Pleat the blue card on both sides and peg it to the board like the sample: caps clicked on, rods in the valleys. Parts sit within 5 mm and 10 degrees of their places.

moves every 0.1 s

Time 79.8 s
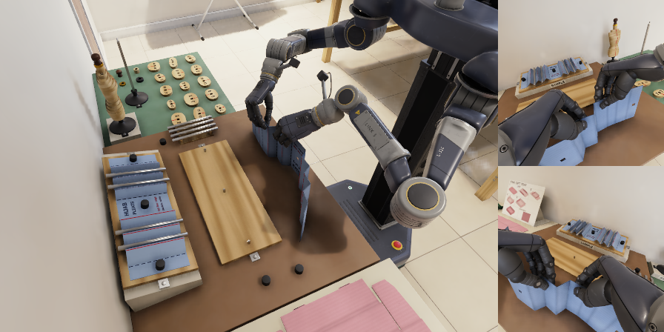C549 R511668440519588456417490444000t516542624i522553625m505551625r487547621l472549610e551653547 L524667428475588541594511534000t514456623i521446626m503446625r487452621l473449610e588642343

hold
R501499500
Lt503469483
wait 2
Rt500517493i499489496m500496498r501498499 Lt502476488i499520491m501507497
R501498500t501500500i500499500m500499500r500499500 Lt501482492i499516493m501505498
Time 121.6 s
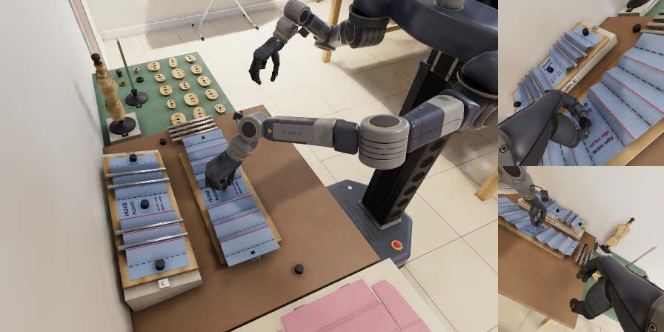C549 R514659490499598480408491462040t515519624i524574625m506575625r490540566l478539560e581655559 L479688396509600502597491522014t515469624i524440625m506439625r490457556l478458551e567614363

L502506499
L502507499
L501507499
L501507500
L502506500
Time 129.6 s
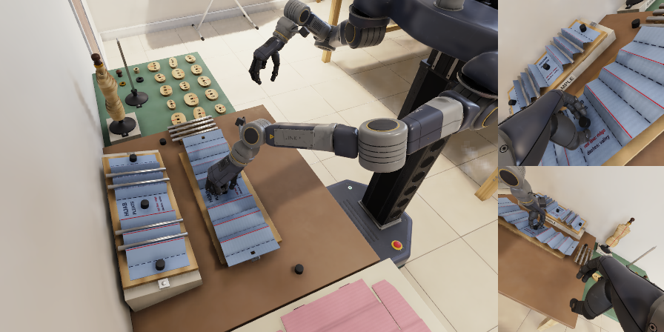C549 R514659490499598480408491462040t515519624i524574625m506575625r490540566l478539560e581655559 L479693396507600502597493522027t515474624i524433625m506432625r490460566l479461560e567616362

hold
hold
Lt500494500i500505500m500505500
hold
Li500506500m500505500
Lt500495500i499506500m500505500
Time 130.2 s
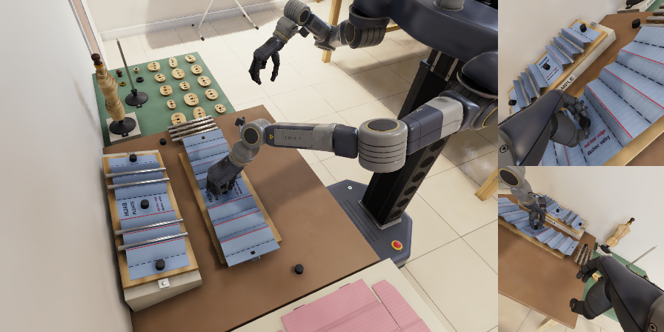C549 R514659490499598480408491462040t515519624i524574625m506575625r490540566l478539560e581655559 L479693396507600502597493522017t515469625i524437626m506437626r490460566l479461560e567616362

Lt501500500i499501500m500503500
Lt501495499i499503499m500502499r500500499l500500499
Lt501489496i499505497m500504497r500500497l500500497
Lt501485495i499508497m500506497l501500497
Lr500500497
L501498500m500507498r500500497l501499497
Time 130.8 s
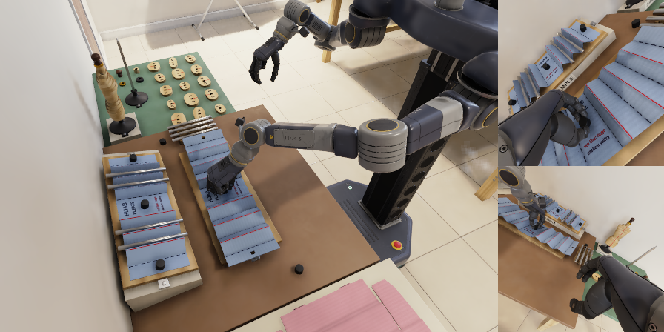C549 R514659490499598480408491462040t515519624i524574625m506575625r490540566l478539560e581655559 L479693396507600502597493522014t515467624i524438625m506438625r490460563l479461557e567617362

L501496499r500500497
Lm499507497r500500497l500500498
L501496500r500500497l500500498
hold
hold
Lr499499498l500499498
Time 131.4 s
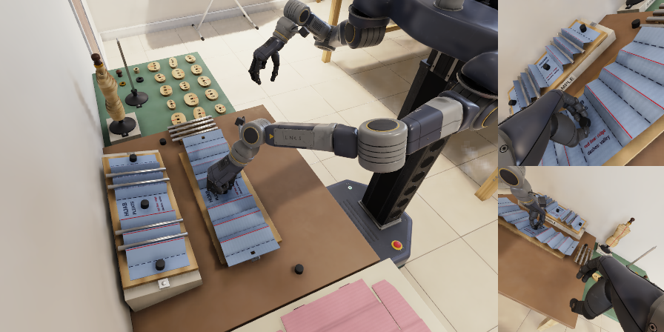C549 R514659490499598480408491462040t515519624i524574625m506575625r490540566l478539560e581655560 L479692396507600502597493522014t514467624i524438625m506438625r490460558l479460552e567616362

hold
hold
R498503483499501504500t500505500i500496500m500495500 Lt501493498i499504499m500503499
R494507466497502508500 Lt500499500i500499500m500501500r500500501l500501501
R491508456495503510500t500505500i500496500m500495500 L501497499t500502500i500499500m500499500
R491509452494503511500t500504500i500496500m500496500 L502496499t500503500i500497500m500497500
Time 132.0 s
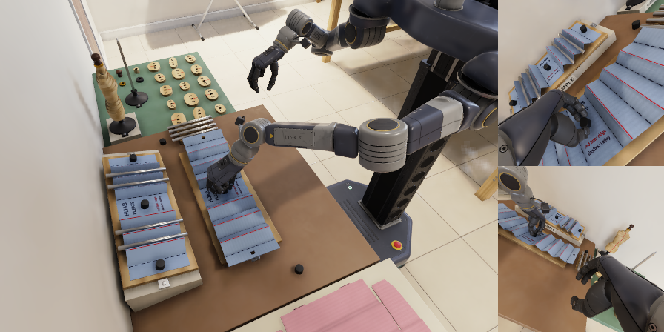C549 R511661478489597476408481465031t515524624i523570625m506570625r490540566l478539560e576661555 L479692396507600502597493522017t514469624i524437625m506437626r490459558l478460552e567616362

R491510450494503512500t500504500i500498500m500498500 L503488497499500501500t500503500i500496500m500496500
R490510450494504512500t501515496i499493498m500493497r500500498l501500498e480524469 L506478492499500503500t500503500i500497500r500501501l501500501e507484491
R491509449495504512500t500503500i500498500m500498500r499500500l501500500 L512473479499498508500r500500502l500500503e517476477
R491509449495503512500t501510497i500494499m500494498r500500498l500500498 L519474468499497512500t501501500r500499504e528476466
R490510450494503512500t499492502i501502501m500503502r500500501l500500501 L524479460499497514500t501501500m501500500r500499504e534480463
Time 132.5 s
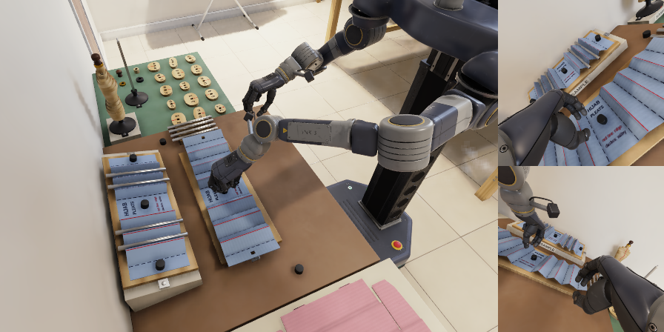C549 R504667450467589468413458474016t515534623i523565625m506564624r490540565l479539559e565674537 L483681387495600500597505524024t514472624i524433625m506433626r490459560l478460555e575606352

R490511450494504512500 L525486457499497515500r500500504l501500502e537488464
R490511450495504512500 L526493457499496515500r500500502e538500466
R489511450495504512500m500501500 L526499457498496514500r500500502l500500502e541510467
R488512451494504512500 L525501457498497514500r500500502l500500502e543519469
R489512452494503512500 L525500456499497515500e548528471
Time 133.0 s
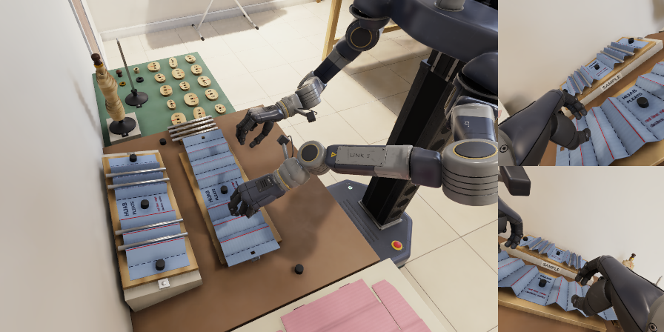C549 R497673421446575462423438485025t514527624i524567625m506567625r490540566l479539560e563684515 L496677363468595496590532530024t515473624i524433625m507434626r490459565l478460557e598607333

R489512452494503512500 L525500457498497515500l501500502e551537475
R489511453495504512500 L525500457498497515500
R490509459495504511500 L524500456498497515500e557547489
R491507468495503509500 L524501456498497515500l500501501e556549498
R494503483 L524501457498497515500e555554508
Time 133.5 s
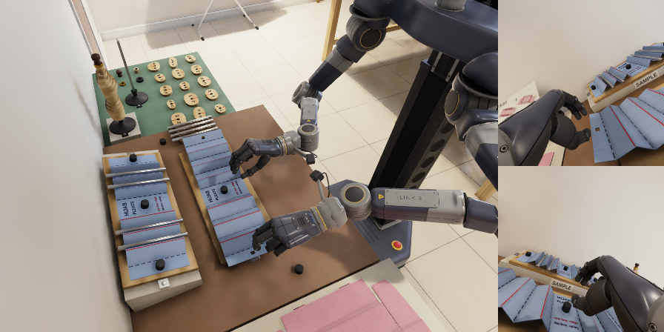C549 R491678397431559459437423495025t514527624i524567625m506567625r490540566l479539560e554683497 L508677338443581491575557534024t515473624i524433625m507434626r490459566l479461560e629631324

L524500457498496515500e551560519
L524500457498496515500e545567531
R499499503 L523500458498497515500e533571544
L520501464498497513500
L516502472498498509500
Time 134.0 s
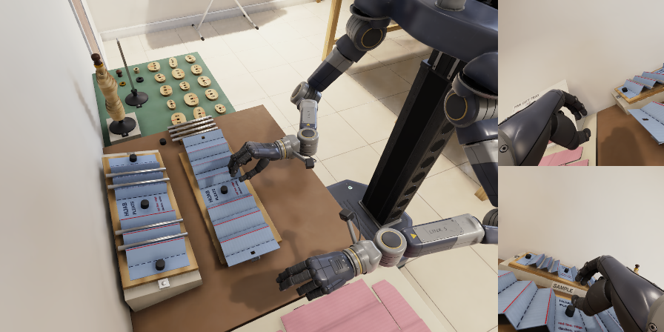C549 R490678396430558459437422496025t514527624i524567625m506567625r490540566l479539560e553682495 L520677314423562485554576536024t515473624i524433625m507434626r490459566l479461560e651666343

L509501485499499505500
hold
hold
hold
hold
hold
